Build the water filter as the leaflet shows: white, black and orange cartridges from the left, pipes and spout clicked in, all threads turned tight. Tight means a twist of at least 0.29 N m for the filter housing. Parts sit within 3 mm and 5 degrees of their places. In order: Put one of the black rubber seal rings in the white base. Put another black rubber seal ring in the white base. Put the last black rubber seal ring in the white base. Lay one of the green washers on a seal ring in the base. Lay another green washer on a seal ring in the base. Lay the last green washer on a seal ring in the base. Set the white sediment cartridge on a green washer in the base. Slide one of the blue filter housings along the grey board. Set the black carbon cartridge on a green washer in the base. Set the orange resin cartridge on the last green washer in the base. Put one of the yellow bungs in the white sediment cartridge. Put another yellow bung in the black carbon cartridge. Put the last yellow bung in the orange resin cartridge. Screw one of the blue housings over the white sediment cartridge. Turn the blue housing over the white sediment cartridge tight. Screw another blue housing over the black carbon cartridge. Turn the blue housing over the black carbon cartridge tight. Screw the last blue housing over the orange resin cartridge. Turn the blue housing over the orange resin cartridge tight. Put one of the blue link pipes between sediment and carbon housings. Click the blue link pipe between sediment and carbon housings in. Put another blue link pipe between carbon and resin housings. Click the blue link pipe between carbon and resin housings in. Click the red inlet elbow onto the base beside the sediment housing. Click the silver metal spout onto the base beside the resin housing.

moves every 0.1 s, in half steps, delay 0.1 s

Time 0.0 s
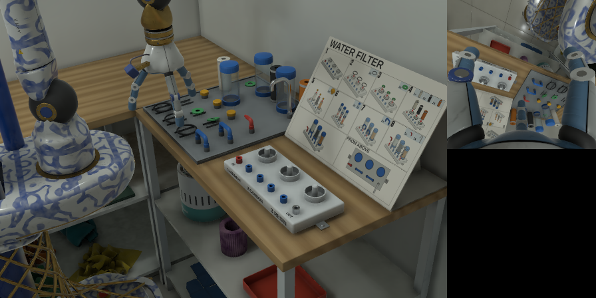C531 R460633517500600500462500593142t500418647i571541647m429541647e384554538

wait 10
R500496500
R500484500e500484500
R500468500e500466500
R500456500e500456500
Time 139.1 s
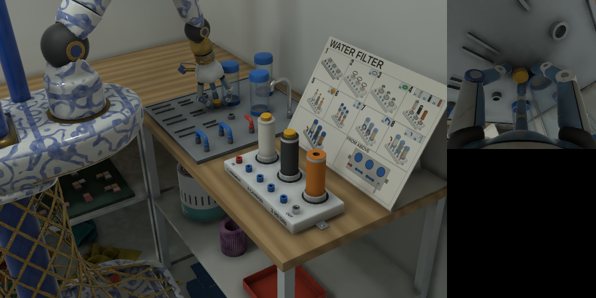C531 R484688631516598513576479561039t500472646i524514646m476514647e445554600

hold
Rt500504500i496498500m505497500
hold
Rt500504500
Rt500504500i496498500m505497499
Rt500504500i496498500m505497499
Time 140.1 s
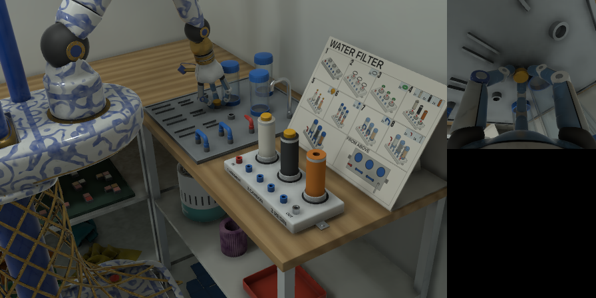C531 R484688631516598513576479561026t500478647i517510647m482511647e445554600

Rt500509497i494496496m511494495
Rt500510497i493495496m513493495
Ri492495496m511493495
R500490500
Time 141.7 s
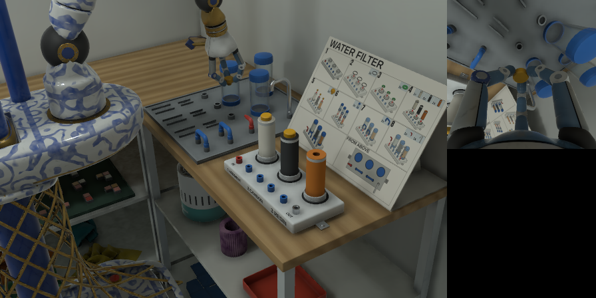C531 R495657604516598514572479566023t500479647i516509646m484510646e437536571

R542470406500496500500t500511496i490494495m511491494
R543470405499496499500t500508496i492496496m509493495
R543470405499496499500
R543472405
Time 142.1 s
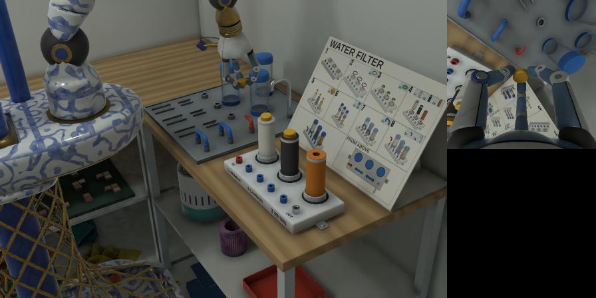C531 R505651583515598514570479568023t500479647i516509646m483510647e437535561

R542476403500496500500i493495497
R542482403
R544488402500496500500
R544494402499496499500
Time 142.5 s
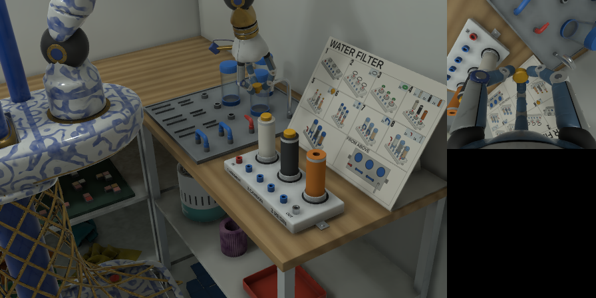C531 R514646563515598515568479570023t500479646i516509646m483510646e439536552

R544498402499496499500
R544500402499496499500t500510496i491495495m510492495
R544500399500496500500t500509497i492496496m508493496
R544500399500496500500
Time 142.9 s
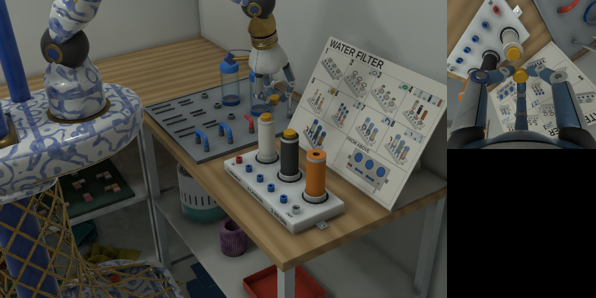C531 R523645542514598515566479573023t500479646i516509646m483510646e446542543

R544500402499496499500
R544498402t500510496i492495496m510492495
R544498402499498499500t500511495i491494495m512491493
R540502407499496499500t500512495i489493495m513490493
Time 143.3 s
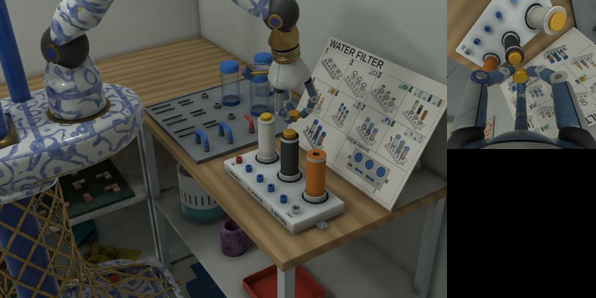C531 R532644520513598515564480574023t500479647i516509646m483509647e454551533

R536504417499496499500
R526506436
R518512460m513491493
R510514481t500510496i492494496m511492495
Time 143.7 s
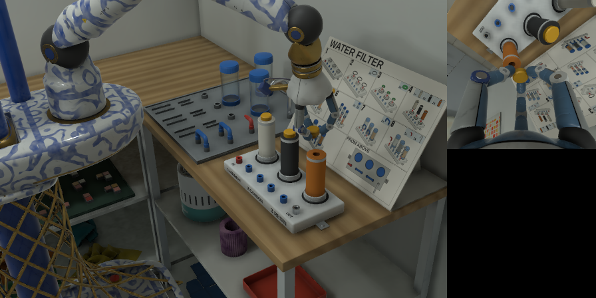C531 R540645502513598516562480576023t500479646i515509646m483509646e460563524

Rt500509497i494495497m509493496
hold
Rt500509496
hold
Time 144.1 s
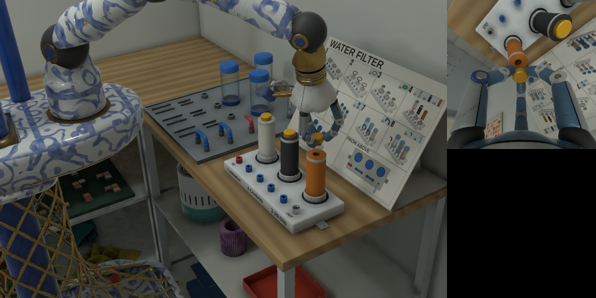C531 R541647500513598515562480576023t500479647i516509646m483509647e462565523

hold
R500514503497498503500
R501526504493498507500
R503530506491500508500
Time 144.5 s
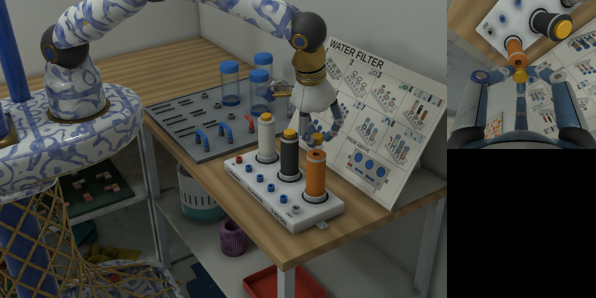C531 R541648500512598514561481577023t500479647i516509646m483509647e462566523

R503524506494500505500
R500520503496500501500
R500514500
R499508501
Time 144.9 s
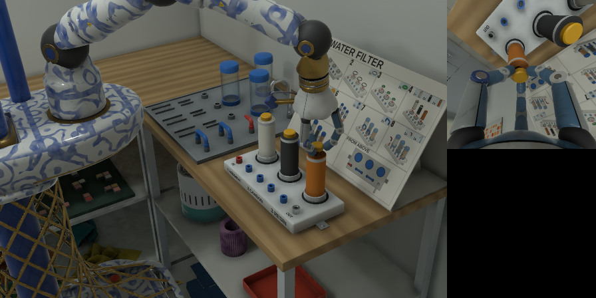C531 R541653501509599510562487578023t500479647i516509646m483509647e465568525

hold
hold
Rt499510496i491494495m511492494
R500500500501500501500t500508497i493495497m509493496
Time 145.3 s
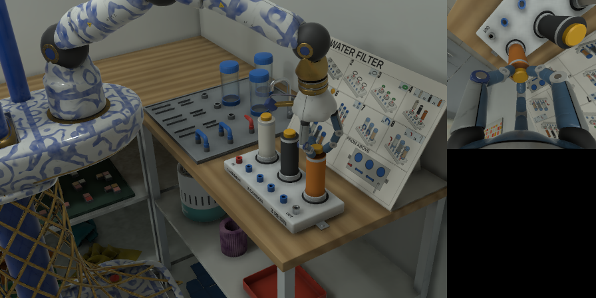C531 R541654501509599509562487578023t500479646i516509646m483509647e465568526

Rt500503499i498498499m503498499
Rt500499500i501500500m499500500
Rt500499500i501501500m499501500
R500500500t500498500i502501500m498501500
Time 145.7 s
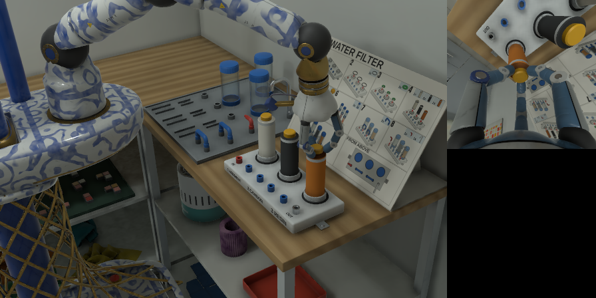C531 R541654501508599510562487577026t500478647i517510646m482510647e465569525

Rt500497500i502501500m498501500
Rt500494500i506503500m494503500
hold
Rt500498500m496502499
